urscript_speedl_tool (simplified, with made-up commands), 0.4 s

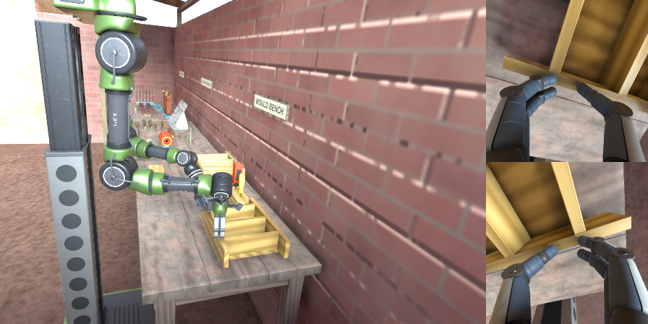R -43 637 1041, 1 100 0, 10 0 -99, 29, tips 0 -23 144, 12 24 146, -12 23 147. L -114 637 1232, 25 96 8, 56 -8 -82, 30, tips 0 24 145, 12 -23 145, -12 -23 146. Base. Camera 745, 3 31 95, 100 -8 0

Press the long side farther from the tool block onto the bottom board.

right: speedl(in_tool([-0.002, 0.000, 0.000, 0.00, 0.00, 0.00]), a=5)
right: rq_move(230)
right: set_thumb([0.000, 0.031, -0.013])
right: set_index([0.000, -0.020, -0.008])
right: set_middle([0.000, -0.025, -0.009])
left: speedl(in_tool([0.000, -0.002, -0.001, -0.01, 0.00, 0.00]), a=5)
left: rq_move(246)
left: set_thumb([0.000, -0.043, -0.014])
left: set_index([0.000, 0.030, -0.009])
left: set_middle([0.000, 0.033, -0.009])
set_base([0.000, 0.000, 0.000])
